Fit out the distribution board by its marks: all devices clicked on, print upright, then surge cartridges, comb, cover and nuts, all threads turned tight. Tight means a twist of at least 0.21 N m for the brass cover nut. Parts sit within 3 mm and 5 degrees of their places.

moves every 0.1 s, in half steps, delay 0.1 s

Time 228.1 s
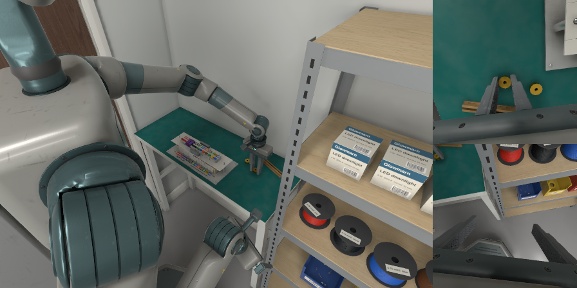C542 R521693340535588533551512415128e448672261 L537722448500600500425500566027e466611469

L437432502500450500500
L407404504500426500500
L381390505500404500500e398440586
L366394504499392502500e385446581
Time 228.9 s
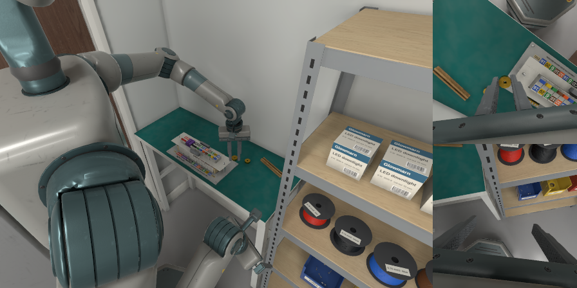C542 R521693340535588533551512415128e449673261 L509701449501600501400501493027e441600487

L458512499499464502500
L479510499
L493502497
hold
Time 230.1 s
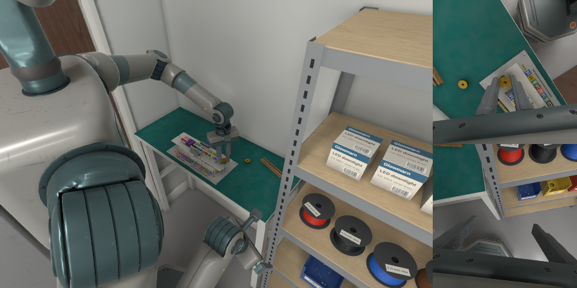C542 R521693340535588533551512415128e449673261 L499706449500600500406500466027e433603488

L498514499
L499510497500500500500
L499508497
hold
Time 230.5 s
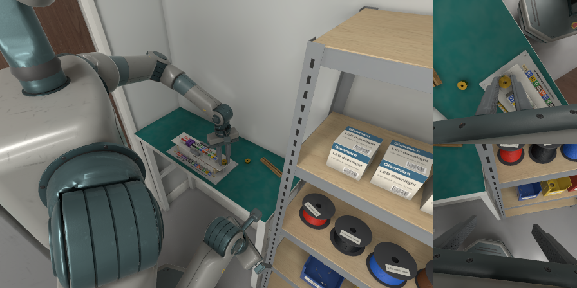C542 R521693340535588533551512415128e449673261 L500707449501600500406500466027e433604488

hold
hold
L497504497500544500500
L497504497502590501500e516482502
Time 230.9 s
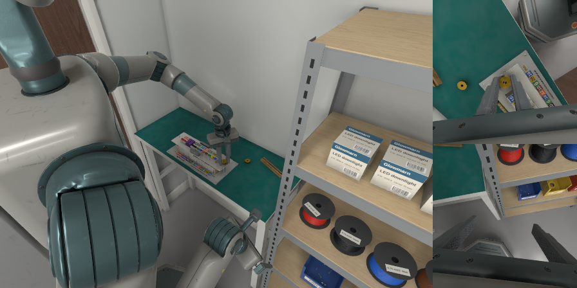C542 R521693340535588533551512415128e449673261 L500707449501600500405501469027e433604488

L497504497502628501500
L497504497502642501500
L499504497500648500500e525470501
L499504497500650500500
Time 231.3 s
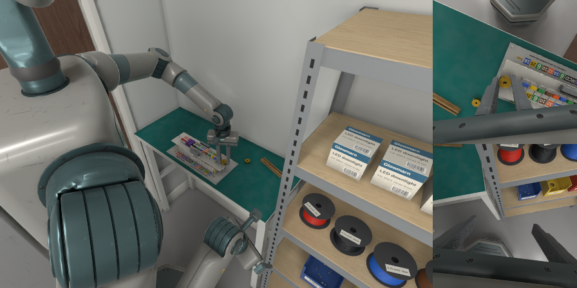C542 R521693340535588533551512415128e449673261 L499707449500600500407500538027e436600489

L499504497500650500500
L499504497500650500500e528468500
L499504497500650500500
L499504497502652501500
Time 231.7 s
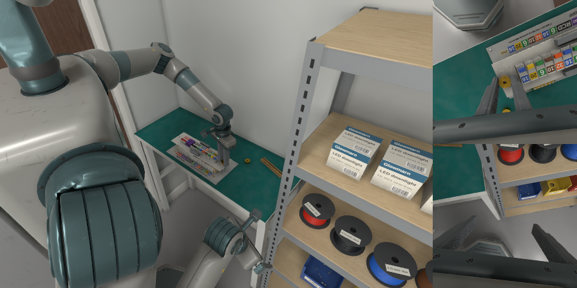C542 R521693340535588533551512415128e449673261 L499707449500600500463501593027e440594489

L499504497503652499500e529470496
L499504497501652498500
L499504497500650500500
L500502496500650500500e530470494
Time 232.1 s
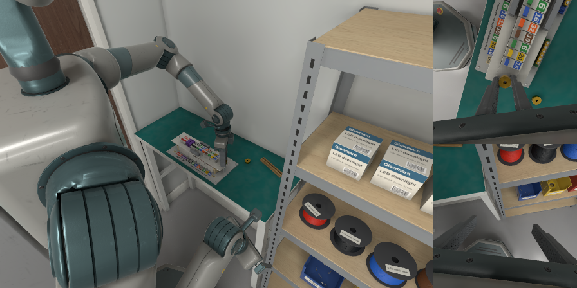C542 R521693340535588533551512415128e449673261 L499707449500600500542500591027e444589489

L500502496500650500500
L500502496501652498500e536470490
L500502496501652498500
L498502495501652498500
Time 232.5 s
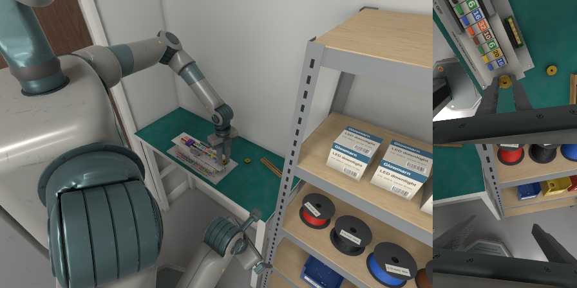C542 R521693340535588533551512415128e449673261 L499707449500600500594500533027e448584488

L498502495500650500500e536466488
L498502495500650500500
L498502495500650500500e540468483
L498502495500650500500
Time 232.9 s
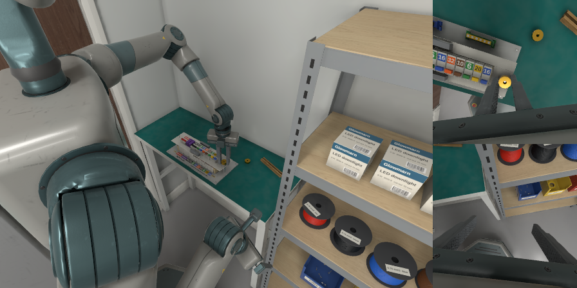C542 R521693340535588533551512415128e449673261 L500708449500600500593500464027e452580486

L498502495501650498500e523482489
L497502497501648498500
L497502497501646498500e503502499
L497502497500642500500
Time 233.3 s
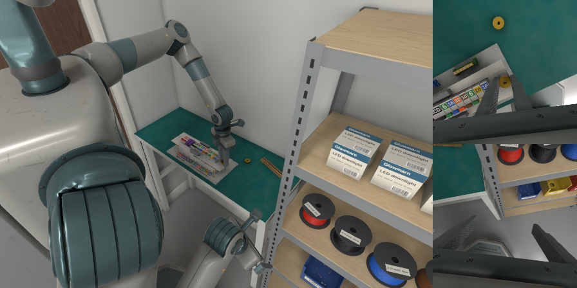C542 R521693340535588533551512415128e449673261 L500708449501600500530500405027e457576485

L497502497500608500500e506504496
L497502497500564500510
L498502495500494500509e467538513
L498502495500432500500e429584525
